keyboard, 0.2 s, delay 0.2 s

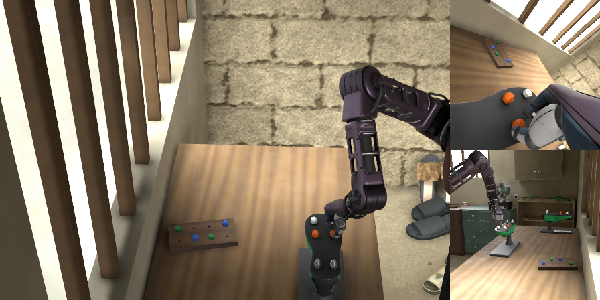R 242 1280 1401, 0 100 0, -52 0 85, 4, tips 16 27 104, 14 50 106, 6 37 53, -8 36 47, -18 35 43. Base. Camera 1451, -1 59 81, 100 3 0

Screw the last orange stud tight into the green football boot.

> s1 q4 z2 thumb 0 -11 3 index -2 13 4
